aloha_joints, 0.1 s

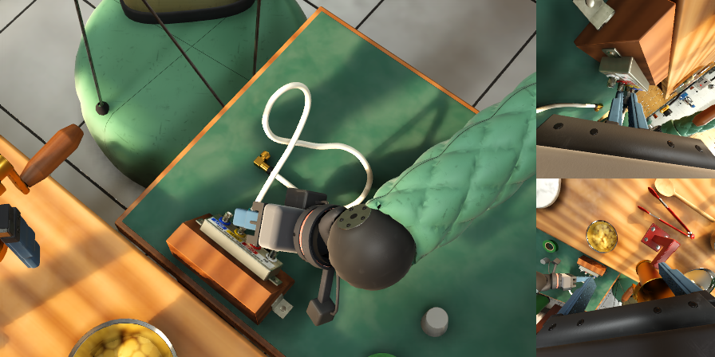R joints 101 34 -69 95 102 -116 66, 758 -118 1108, 0 0 -100, 0 -100 0, 110. L joints 90 52 -94 111 136 -71 41, 634 117 818, -46 -60 -65, 5 -75 66, 10. Torso joints 451. Camera 1021 158 1812, -40 -1 -92, 8 100 -5
[1.567, 0.914, -1.640, 1.941, 2.369, -1.239, 0.713, 0.10, 1.757, 0.587, -1.203, 1.659, 1.777, -2.016, 1.147, 1.00, 0.451]

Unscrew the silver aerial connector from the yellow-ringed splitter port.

[1.569, 0.917, -1.641, 1.943, 2.369, -1.245, 0.714, 0.00, 1.757, 0.583, -1.204, 1.657, 1.776, -2.016, 1.147, 1.00, 0.451]
